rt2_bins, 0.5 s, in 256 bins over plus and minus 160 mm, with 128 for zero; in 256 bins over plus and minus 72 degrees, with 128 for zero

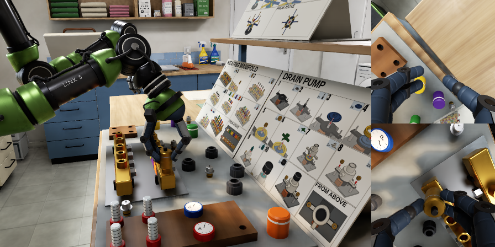R 510 -130 108, -1 1 -100, -88 47 1, 20, tips 0 -19 145, 12 19 146, -12 18 146. L 514 449 160, 0 0 -100, 72 70 -1, 28, tips 0 23 145, 12 -22 146, -12 -22 146. Base. Camera 403 -755 377, 23 93 -30, 97 -25 -2

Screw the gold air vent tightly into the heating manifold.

0 128 128 128 128 127 87 209 128 115 132 128 137 131 128 139 132 128 128 128 128 128 128 199 128 128 128 128 128 128 128 128 128 128 128 128
